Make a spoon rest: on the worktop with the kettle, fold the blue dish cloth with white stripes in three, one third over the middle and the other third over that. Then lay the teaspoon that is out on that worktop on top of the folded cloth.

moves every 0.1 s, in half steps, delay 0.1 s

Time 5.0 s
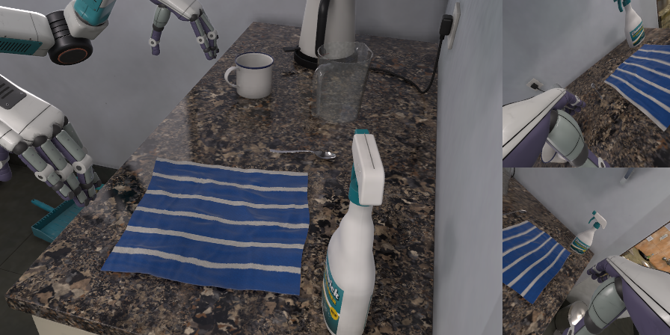C536 R441587363500600500598500479093t515490622i521603619m504605623r487605619l472601598e382559295 L466596479500600500402500521093t515510622i521397619m504395623r487394619l472398598e395605518

hold
R506502502t500504500i500497501m500496500r500496500l500498501 L504502495500498500500t500496500i500503501m500504500r500504500l500502501
R514508503500504500500t500507500i500494502m500493500r500493500l500495503 L511506489500496500500t500493500i500506502m500507500r500507500l500505503e504494501
R530520505501508498500t500510500i500491503m500490500r500490500l500493504 L524514481498492499500t500490500i500509503m500510500r500510500l500507504e506488502
R548530508503510497500t500510500i500490503m500489500r500490500l500493503 L539522472496488499500t500489500i500510503m500511500r500510500l500507503e517496489
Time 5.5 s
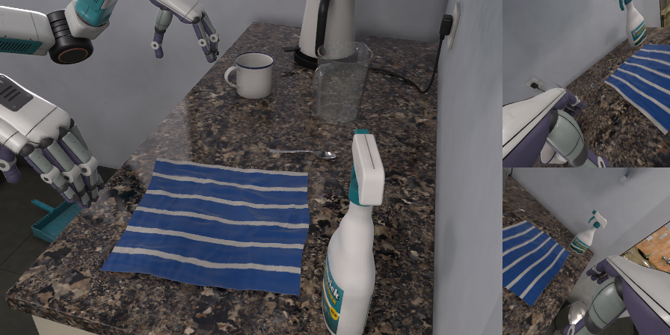C536 R443589363500600500597500477089t515496622i521599620m504600623r488600620l472598600e383560296 L468597477500600500402500519089t515505622i521401620m504400623r488400620l472402600e395605518

R562536511503512497500t500511500i500490502m500489500r500490500l501493503 L549530461496484499500t500489500i500510502m500511500r500511500l501507503
R572542513503514497500t500511500i500489501m500489500r500490500l501493503 L556534453497482497500t500489500i500511501m500511500r500511500l501507503
R577546512501516496500t500505500i500498500m500499500r500495500 L557534451497480497500t500490500i500511501m500511500r500511500l500506502
R576544514501516496500t501519498i499490501m500496500r500496500l500495502 L556534453497480497500t500493500i500511500m500511500r500510500l500507502
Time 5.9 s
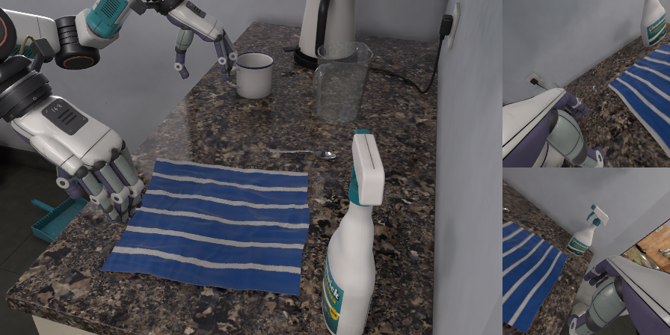C536 R457597366502600502595499468062t515509622i521586623m504586623r488587620l472589604e389564301 L480604469501600497400502506061t515491622i521415623m504414623r488414620l472411604e401606512

R574544513503516497500t500497500i500497500r500499500l499500500e535518543 L559534452497480497500t500495500i500504500m500505500r500504500l500508502
R576544514504516495500t500496500i500498500r500498500l500498501e531518542 L559536452497480497500t500495500i500502500m500505500r500505500l500507502
R576544514502516494500t500495500i500503499e533520549 L557536451495480496500t500495500i500503500l500505501
R576544514502516494500e533522553 L556536453494480498500t500494498i500508499m500505499
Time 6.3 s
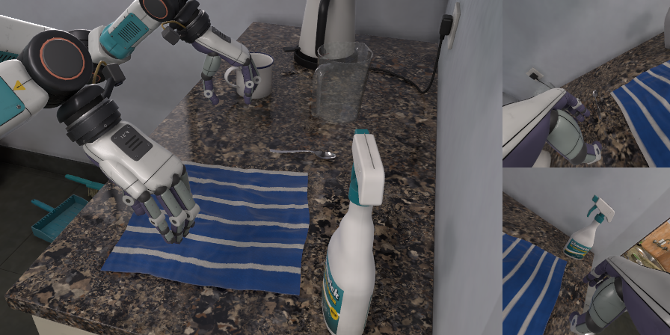C536 R476608369505600504589498455058t515510622i521583624m504584623r488584620l472585605e399570314 L494613457504600495401503489044t515483622i521422623m504424623r488423620l472421607e411610497

R576544514502516494500 L558534454496480499500t500503500i500501500m500501500l500499500
R575546511504516495500 L559534452497480497500t500502500i500499500m500499500l500501500
R574544513503516497500 L557534451497480497500t500496500i500502500m500501500l500501500e527506429
R576544514501516496500t500514498i500496500m500495499 L556536453497480497500t502479495i499511499m500505499e525504424
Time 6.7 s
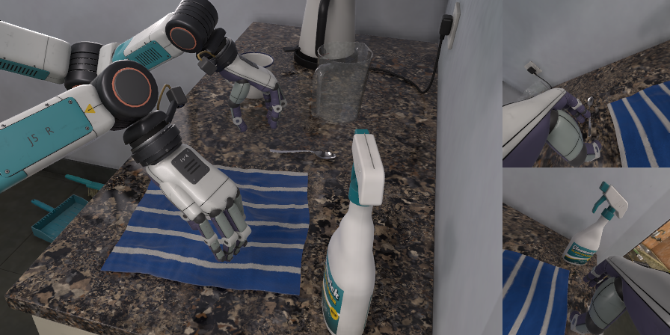C536 R491617372507600505584497446057t515512622i521584623m504584623r488584620l472585606e405574324 L506620448505600493403503476043t515483622i521425623m504425623r488424620l472422607e416611487

R576546514502516494500t502529493i500488500m500491498 L556536453497480497500t500499500i500499500m500499500l500501500
R574548513504514495500t500497500i500502499m500501500 L556540455497480497500l501501500
R560550512502512494500t499489502i500506500m500503501 L545544461497484497500l501501500
R541552509501510496500t499482503i500505499m500505501 L531548475497490497500l501501500
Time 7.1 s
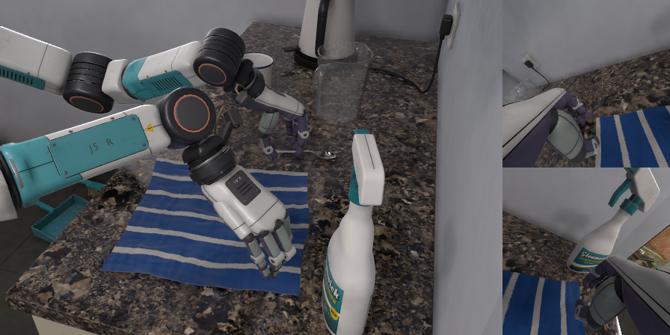C536 R507628375509599506578497437041t516524620i521580623m504580622r488584620l472585606e410578342 L518628437508599492408504462038t515478621i521426623m504425623r488424620l473423607e421610470

R524548505 L516546487499494497500
R510540502i500499500 L507538494
R503530499 L501528498
R500520500 L498520499
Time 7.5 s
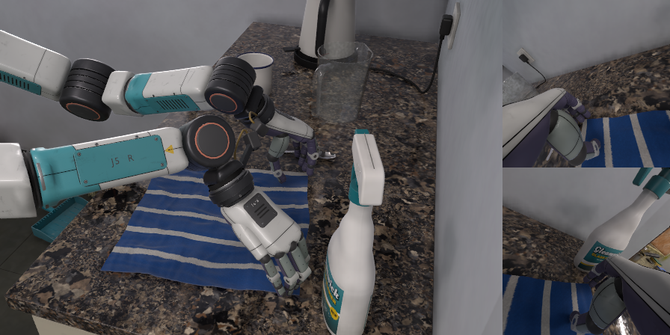C536 R512638375511599506576496435056t515512622i521583623m504583623r488584620l472585606e411583355 L521638435509599491409504458041t515480622i521424623m504424623r488424620l473424607e422611464

R499510502 L499510502
L499506502
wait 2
R499504502498498499500t500504500m500498500r500497500l500497501 L498504499499502502500t500499501i500502500m500502500r500503500l499507501
R498504506499494497500t501511499i500496500m500496499r500495500l500496501 L496504499499506502500t500496500i500505500m500505500r500506500l499510501
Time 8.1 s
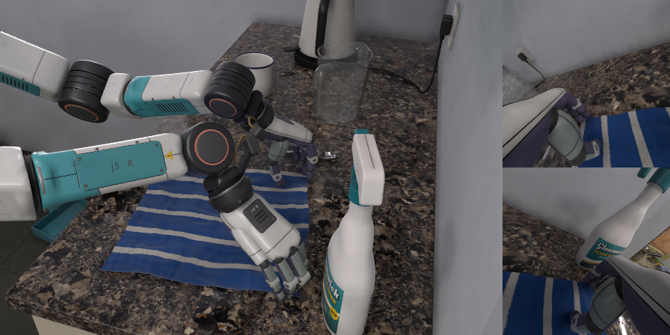C536 R511639376511599507576496435055t515513621i521583623m504583623r488584620l472585606e411585356 L521639435509599491409505458041t515480621i521424623m504424623r488424620l473424607e421612464

R495504507499490497500t501517498i500492500m500495499r500495500l500496501 L494504498500508500500t500496500r500506500
R496504505500490500500t501515498i500492500m500495500r500496500l500497501 L493504495500508500500t500496500i500505500m500505500r500506500l500505500
R497502503500492500500t500510498i500494500m500496500r500497500l500497501 L495504496500508500500i500505500m500505500r500506500l500505500
R496500505500492500500t500508498i500493499m500494500r500495500l500495501 L494504498500510500500t500497501i500505500m500505500r500506500l500506500
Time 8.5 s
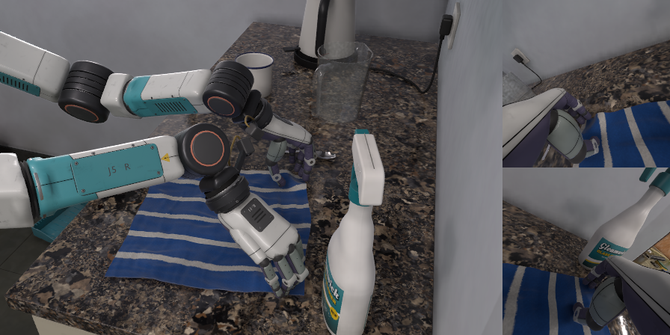C536 R511640377511599507579495439035t516527620i521576623m504578622r488579620l472580607e411585352 L520639434508599490407504463031t515476621i521430623m504429623r488431620l472434608e421612465

R495502507500490500500t500509498i500491498m500491499r500493500l500494501 L494504500500510500500t500497500i500505500m500505500r500506500l500506500
R496502505500490500500t500508498i500492498m500491499r500492500l500492501 L494504498500508500500t500497500i500505499m500505500r500506500l500507499
R496500505500492500500t499491504i500500501m500501501r500498500l500498500e501494487 L494504498502506501500t499496500i500505499m500505500r500506500l500507499
Rt499491504m500501501r500497500l500497500 Li500504499m500504500r500506500
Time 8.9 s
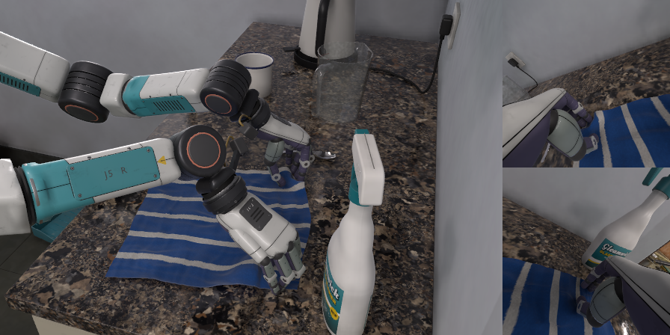C536 R510640378511599507583494445015t516537618i521566622m504569621r488571620l472573608e410586349 L520639433508599489405504469021t516472621i521436623m504436623r488438620l472441608e420613467

Rt499495503i500501501m500498501r500495500 Lt500496500i500501500m500504500r500506500l500502500
R500500500500500500500i500496500r500494500l500497500 L500500500500500500500t500496500m500504500r500506500
Rt499501501i500493499m500496500r500494500l500496500 Lt500496500m500504500r500506500l500504499
Rt500502501m500496500r500494500l500496500 Lt499495500i500501500m500504500r500506500
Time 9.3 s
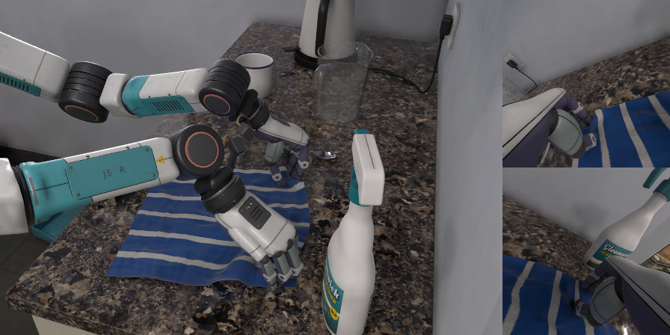C536 R510640378511599507584494447021t515531621i521567623m504568622r488566620l472570608e410585348 L519639433508599490405504470012t516467622i521439622m504441622r488446620l472446607e420614467

Ri500495499m500496500r500494500l500496500 Lt499495500m500504500
Rt500503500i500498500m500496500r500494500l500495500 Lt500495500m500504500
Rt500503500m500496500r500494500l500494500 Lt500495501i500501500m500504501
Rt499503500i500499500m500496500r500494500l500493500 Li500501500m500503501
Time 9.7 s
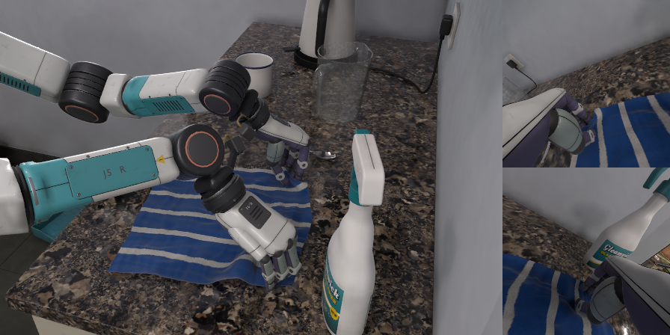C536 R510639378511599507584494447012t516535622i521561622m504563622r488558620l472564608e410585348 L519639433508599490405504470002t515461622i521440622m504448622r488452620l472450606e420614467

Rt499503500i500498499m500496500r500494499l500493499 L500500500t500495500i500502499m500504500
Rt499503500i501496499m500496500r500494499l501493499 L499502502t500493499i500504499m500504499
Rt500503501i501499500m500496501r500495500 Lt500492499i500501500m500504499
Rt500503501i500502501m500497501l500498500 Lt500497499i500498501m500502499
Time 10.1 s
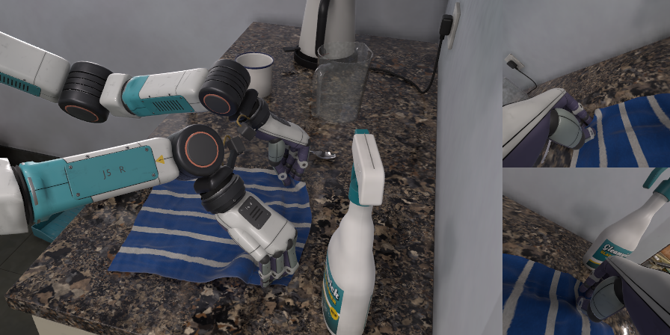C536 R510639378511599507584494447004t515538622i521558622m504557622r488550619l472555607e410585349 L519639433508599490405505470000t515459624i521443622m504449624r488452620l472450606e420613467

Rt500504500i500501500m500496500l500497499 Li500499500
Rt500506500i500498500m500495500l500496499 Li500503499
R499502497i500499500m500495500 Li500503499
Rt500505499i500501500m500496500 Li500499500
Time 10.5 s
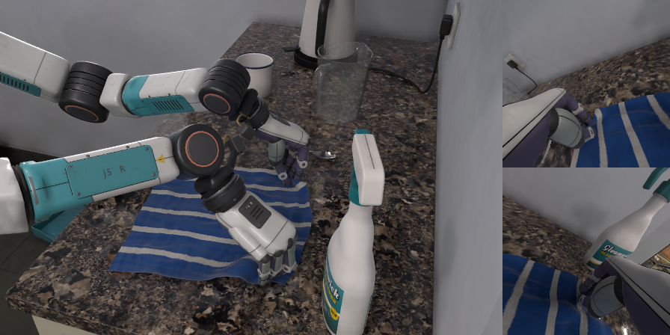C536 R510639378511599507584494447000t515542622i521558622m504553623r488548620l472551606e410585349 L519639433508599490405505470000t515459623i521442622m504449624r488452620l472450606e420613467

Rt500505499i500499500m500495500 Li500497501
R500504500i500495499m500496500
R500504500 L500502500
Ri500495499 Li500502500
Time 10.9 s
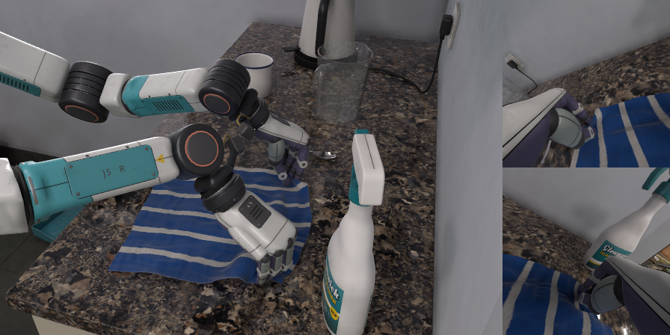C536 R510639378511599507584494447000t515544623i521557622m504549624r488548620l472550606e411585348 L519639433508599490405505470000t515459623i521440622m504449624r488452620l472450606e420613467

Ri500495499 Li500504499
Li500505499
Ri500495498
Rt500507497i499497499m500497499 Li500503499
Rt501514494i499494498m500495498 Li500504499
R497502501501498498500t502520490i499490497m501493497 L498500499501502498500
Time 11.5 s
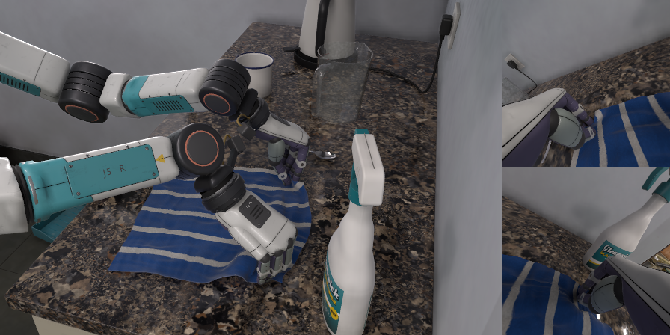C536 R510639378511599507584494447000t515543623i522553621m504549624r488548620l472550606e411585349 L519639433508599490405505470000t515460623i521444621m504449624r488452620l472450606e420613467

R493498502498494495500t502520490i499489496m501494496 L494496500502506494500i500502499
R488492504497488492500 L487490499501510492500i500505499
R483482506495484490500 L483482500501512487500i500503499
R477474509494482489500 L479476498501514485500i500502499
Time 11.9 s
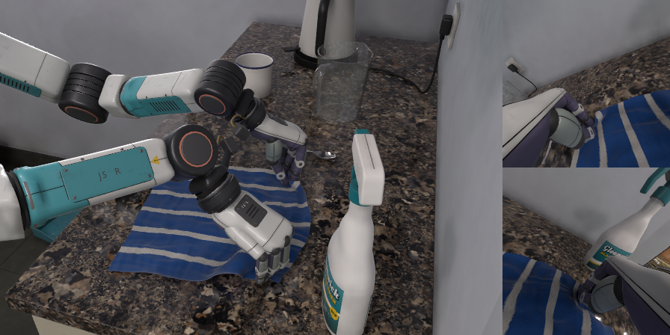C536 R508638379515599506587489452000t515546622i522553620m504548623r488548620l472550606e409585341 L518638433512599490404509475000t515460623i522446621m504449624r488452620l472450606e418616471

R473468509494482487500 L475470497503514486500i500504498
R472468511494480487500 L473468498503514486500i500505498
R472470511494480489500 L473472498503514486500i499504499
R479480509497488492500t500498500i499500500m500503500r500504500l500504501 L481480499502512490500i499494502
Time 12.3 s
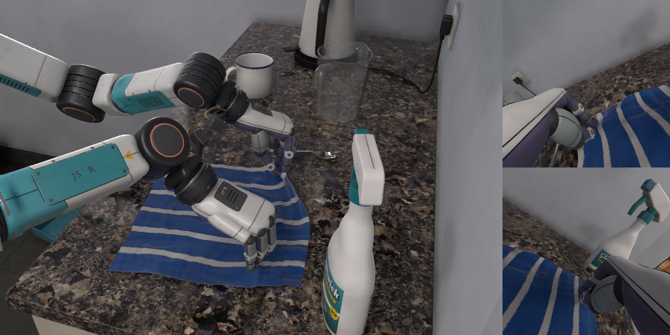C536 R504632381523597504591480464000t515546622i522553620m504548623r488548620l472550606e407583333 L513632432521597491403519484000t515460623i522447620m504449624r488452620l472450606e414619476

Rt500497500 Li499495501
R498500499500498500500i500501500m500503500 Li500499500
Rt500503498i500498499m500501500
R500498500500500500500t500505498i500497499m500499500 Li500498501
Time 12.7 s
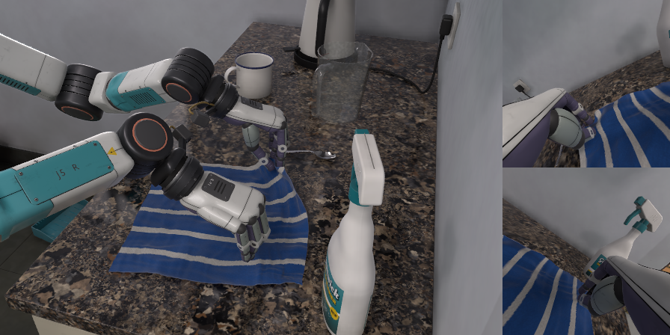C536 R501630382526596504592476470000t515542622i521554621m504551623r488551620l472553607e406583329 L511630432524596490403524490000t515460623i521443621m504449624r488452620l472450606e413620479

Rt500505498
Rt501505498
Li500502499
Rm500499499 Li500504499
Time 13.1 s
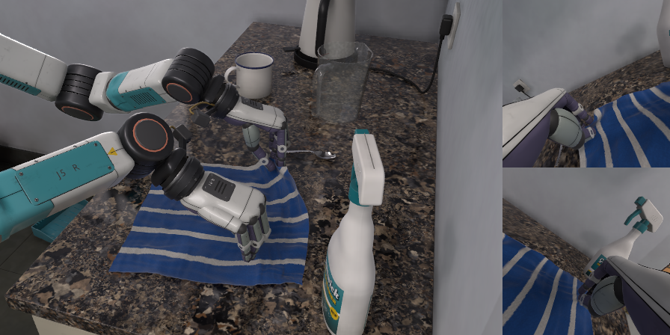C536 R501630382526596504592476470000t515544622i522553621m504551623r488552620l473553607e406583330 L511630432524597490403523490000t515459623i521442622m504449624r488452620l472450606e413620479

R501498498t501503499i500499500m500500499r500501500l500501500 Li500502499
R506498496499498504500t500494500i500506501m500508500r499508501l499509501 Li500497501
R513498494497494507500t500482501i500516502m499518501r500515501l499518501 Li500497501
R521498489496492511500t500477501i499517502m500520501r500518500l500520500
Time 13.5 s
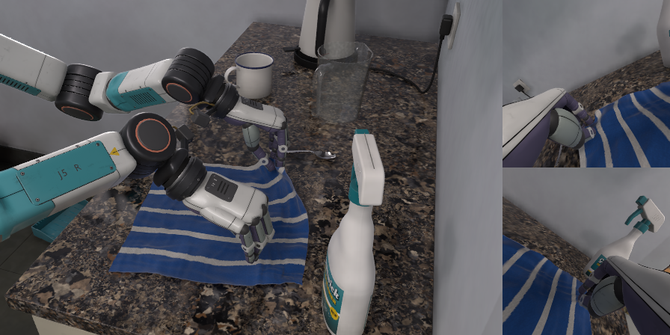C536 R502630381524597503593478471000t515541622i522557622m504555623r487556620l472559608e406583330 L511630432524597490403523490000t515459623i521441622m504449624r488452620l472450606e413620479

R529500485496490516500t500483500i499515501m501514500r500517499 Li500501500
R536506484495486519500m501508499r500508499l501507499e513482539 Li500504499
R536514484495486519500r500504499 Li500505499
R529524485494488515500l501501500
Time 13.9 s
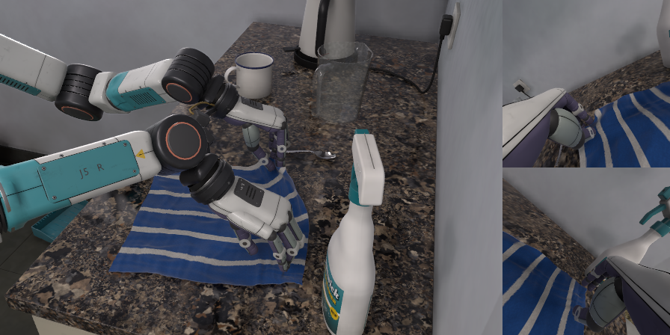C536 R509631378511599501597489480038t515521622i521574623m504574623r487574620l472576607e409580336 L511630432524596490403523490000t515459623i521443622m504449624r488452620l472450606e413620479

R520534488496492509500m500501500l500499500 Li500503499
R511534494499496504500l500500501 Li500504499
R503528497l500501500
R500518500l500501500
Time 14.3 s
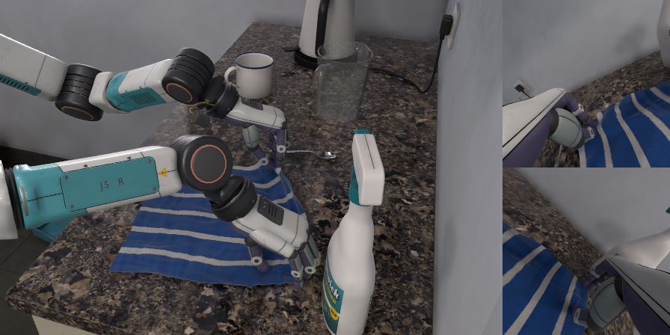C536 R512639376505600500599495486040t515520622i521575623m504575623r487575619l473577607e410583346 L511630432524597490403523490000t515460623i522446621m504449624r488452620l472450606e413620479

R499510497 Li500505498
R498508499
R498508499499500502500
Li499501500
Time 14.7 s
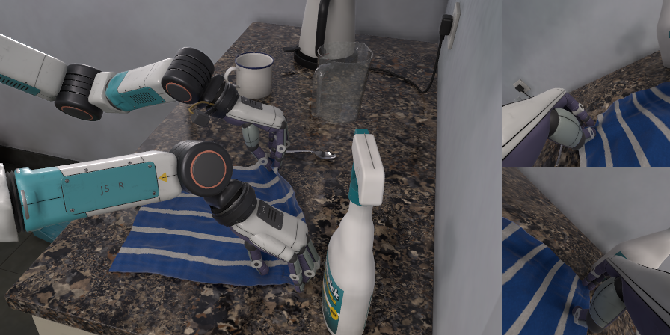C536 R512639376505600500599495486039t515521622i521575623m504575623r487575619l473577607e410583346 L511630432524596490403523490000t515460624i522447620m504449624r488452620l472450606e413620479

Li499494502
hold
R498506499t501499501 L498498499i500499500
Li500504499
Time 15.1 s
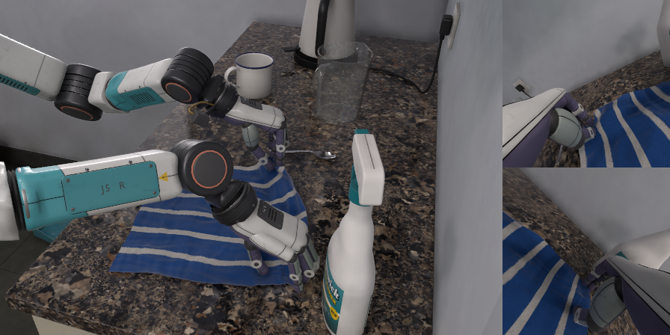C536 R512639376504600500599496486038t514522621i521575623m504575623r487575619l473577607e410583347 L511630432524596490403523490000t515460623i521442622m504449624r488452620l472450606e412620479

R500506500 L501500498i500503499
R501506498 L501500498i500498500
Li500501500
Rt501498500 Li500497501
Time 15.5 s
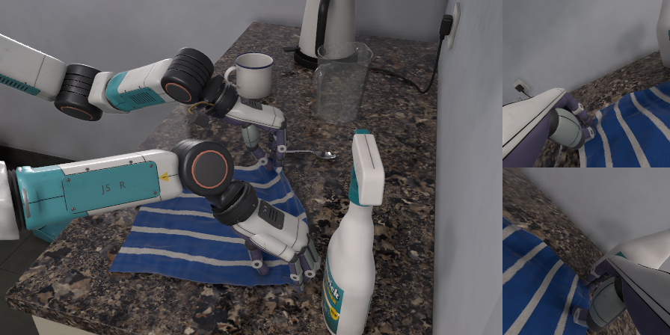C536 R513639376504600500599496486040t515520622i521575623m504575623r487575619l473577607e410583347 L511630432524596490403523490000t515460623i521443621m504449624r488452620l472450606e413620479

R497508501
Li499500500
Li500504499
Rt500499501i500495500m500499500r500499500l500499500
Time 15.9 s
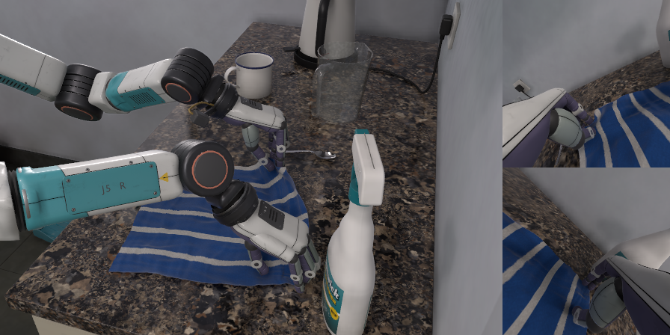C536 R512639376504600500599496486040t515520622i521575623m504575623r487575619l473577607e411583347 L511630432524596490403523490000t515459623i521442622m504449624r488452620l472450606e413620479

R497506501499500502500t500503500i500491499m500496500r500496500l500495501 L502500501i500504499
R495506502500500504500t500504500i500491499m500495500 Li500504499
R493506502t500504500i500493500m500495500r500496500l500494500 L500498500i500504499
R494506500i500497500m500495500r500496500 Li500504498
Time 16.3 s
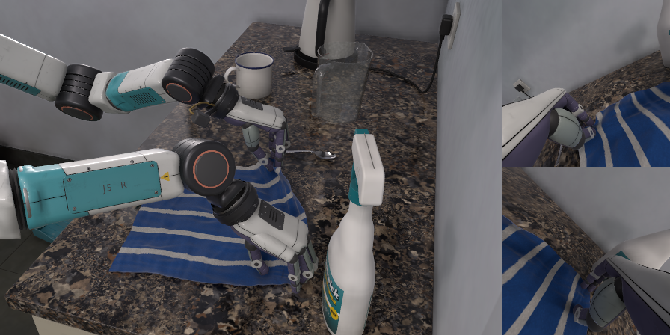C536 R512640376502600500599498486030t515523621i521566623m504571623r487572619l472573608e411583347 L511630432524597490403523490000t515460623i521446621m504449624r488452620l472450606e413620479

R494504500t500503501i500497500m500495500r500496500l500497500 Li500505498
R493504502t500503501i500495499m500495500r500496500l500495500 Li500503499
R493504502t500503500i500495499m500495500r500496500l500495500 Li500494502
R492506499t501504500m500495500r500496500l500495500
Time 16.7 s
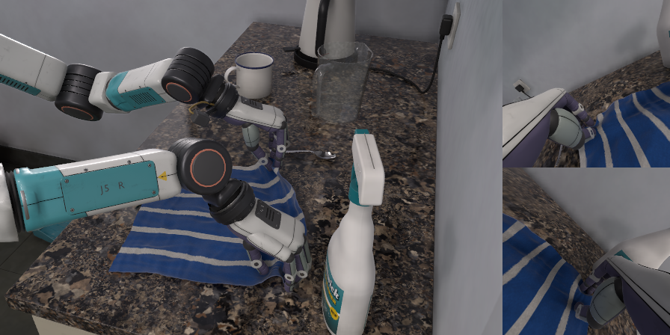C536 R511639376502600500599498486020t514528622i521561622m504565623r487567619l472567608e410583345 L511630432524596490403523490000t515460623i522446621m504449624r488452620l472450606e413620479

R492506499t501504500m500495500r500496500l500495500 Li499498500
R492504499m500495500r500496500l500496500 Li500504499
R493504502t500503501m500495500r500496500l500495500 Li500502499
R493504502t500503501m500495500r500496500l500495500 Li500497501
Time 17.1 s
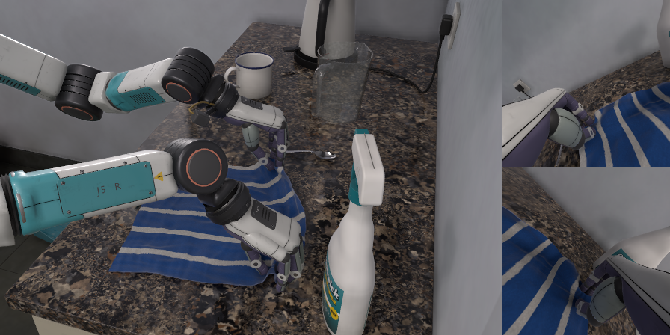C536 R509640376502600500599498486010t515533621i521559622m504557623r487561619l472560608e410583343 L511630432524596490403523490000t515460623i521444621m504449624r488452620l472450606e413620479

R491504501t500503501i500505501m500495500r500496500l500495499 Li500497501
R492506499t500504500m500495500r500496500l500495499
R494506500t500504500m500495500r500496500 Li500501500
R493504502t500504500m500495500r500496500l501500500 Li500504499
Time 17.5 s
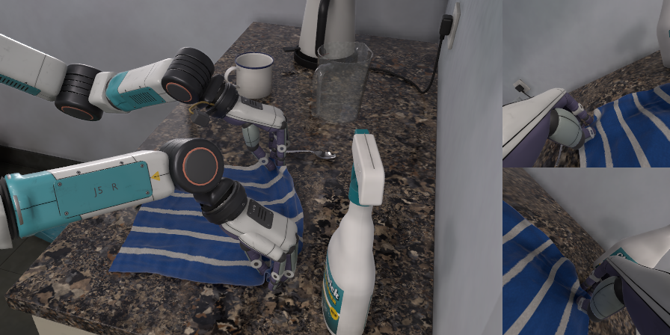C536 R508640376502600500599498486005t515538622i521563623m504552623r487556619l472554607e410583342 L511630432524596490403523490000t515459623i521441622m504449624r488452620l472450606e413620479

R491504501t500504500m500496500r500496500l500501500 Li500505499
R492506499t500505500r500495500
R492504499t500506500m500499499r500495500 Li500504499
R492502499499500497500t500506499r500496500 Li500505498
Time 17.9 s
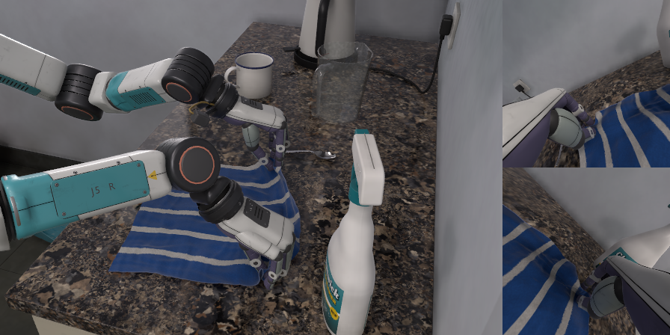C536 R507639377503600500599497486002t515540623i521564623m504550624r487551619l472555607e409583340 L511630432524596490403523490000t515460623i521445621m504449624r488452620l472450606e413620479

R491494496498502493500t499507499l500501501
R486484497498502489500t500504498i500498500m500496499r500502500l500499500e493490467
R484472496498500484500t500510495i500494499m501494498l500497500e489484457 Li499494501
R480466497499500480500t501517492i500490498m501491497r500502500 Li499494502
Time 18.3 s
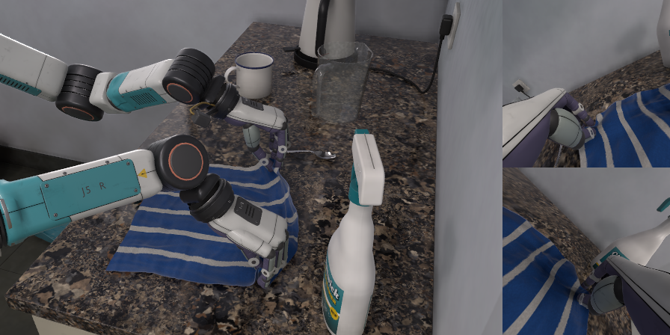C536 R505637376509600498598491485000t516543623i521563623m503552624r487549619l472555607e408582335 L511630432524597490403523490000t515460623i522446620m504449624r488452620l472450606e413620479

R478466496499502480500t501518491i500491498m501491496
R482470497498502482500r500499500l501499500 Li500498501
R489478500498500489500t501517492i500492498l501499500 Li500501500
Li500504499
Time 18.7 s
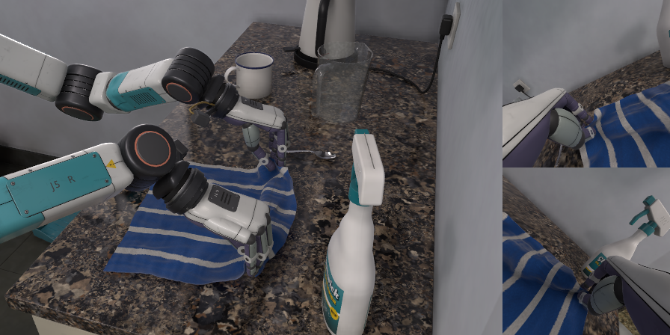C536 R502630375523597497596477485000t517545621i521559622m504551625r487550619l472552607e405580326 L511630432524597490403523490000t515459623i521440622m504449624r488452620l472450606e413620479

Rl500499500 Li500505499
Rt500517492m501491496
L499500497i500503499
Li500504499
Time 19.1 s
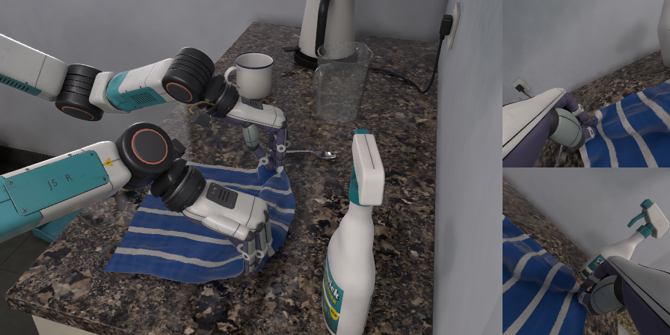C536 R502630375523597497596476485000t517545622i521559622m503551625r487549619l472551606e405580325 L511630432524597490403523490000t515459623i521444621m504449624r488452620l472450606e413620479

R498498499r500499500
Li500502499
Li500504499
R494490500500500494500 L493490502500500494500
R482478502499500487500 L482478502501502487500
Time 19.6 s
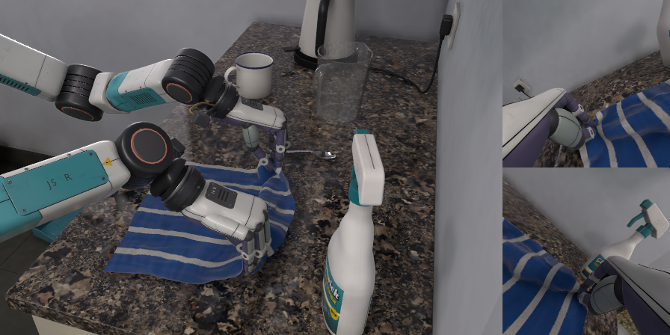C536 R501630375524597497596476485000t517546622i521559622m503551625r487549619l472551606e405580325 L511630432525596490403524490000t515460623i521446621m504449624r488452620l472450606e413620479

R471466504497502480500 L471466504503504480500i500505498
R462460505497502473500 L462456505504506474500
R459466506496502471500e482500468 L455464506503508471500t501489496i499504499m500504499
R460478504496502471500 L448478508503508469500t502483493i499507498m501505498
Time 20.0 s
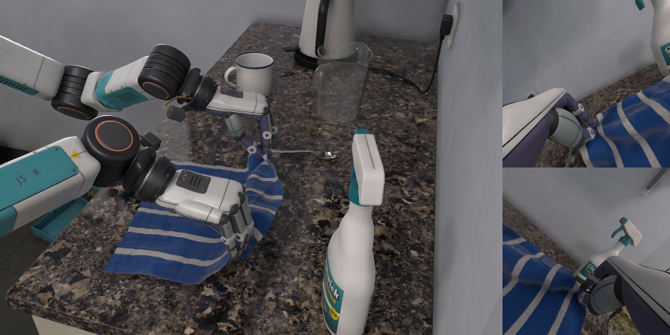C536 R495622376540592495590460484000t517546622i521559622m503551625r487548619l472551606e402580319 L505622433540591491408540494000t515460624i522447620m504449624r488452620l472450606e408623485

R463496507496502471500 L443498508505506470500t502478489i499510496m501507496
R461516507496502471500 L439514509505506470500e433530547
R462536505496502471500 L441534508503508471500t502478490
R464556505496502471500 L448554508503508471500
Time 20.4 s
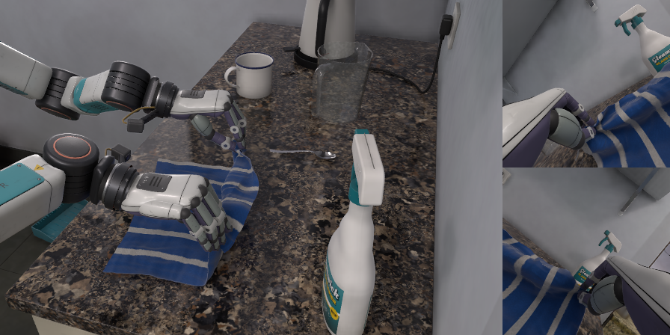C536 R488622377559580492579440485000t517546622i521559622m503551625r487548619l472551606e398585315 L493622435560580491420560500000t516459623i522446621m504450623r488452620l472450606e395629495

R466558504497502473500e486554503 L458558503503506475500
R473550503499500480500e489540506 L470552501503504482500i498511496
R484532502500500489500 L484534502502502488500
R493514502500500496500 L493516502
